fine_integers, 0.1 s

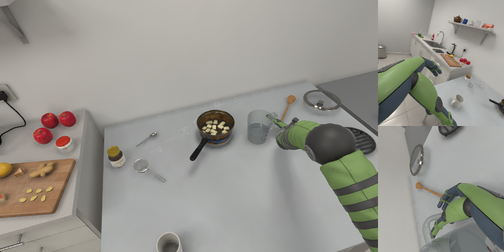R 351 -1007 841, 53 -84 -15, -68 -31 -66, 59, tips 15 4 146, 23 77 144, 6 77 144. L 484 -14 1168, 24 -75 -62, -97 -22 -12, 118, tips 15 27 141, 23 -110 144, 6 -110 144. Camera 483 -105 1636, 25 -68 -69, -96 -26 -9
35134,-100728,84119,14535,-17331,19184,5858,1514,361,14581,2344,7707,14395,600,7732,14392,48415,-1380,116796,18862,-16032,10223,11810,1511,2746,14094,2315,-11017,14383,613,-11026,14370

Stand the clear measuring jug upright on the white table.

32999,-98818,84260,14532,-17338,19182,5899,1451,288,14533,2341,7714,14391,651,7814,14436,48413,-1363,116783,18852,-16034,10239,11810,1511,2746,14094,2315,-11017,14383,613,-11026,14370
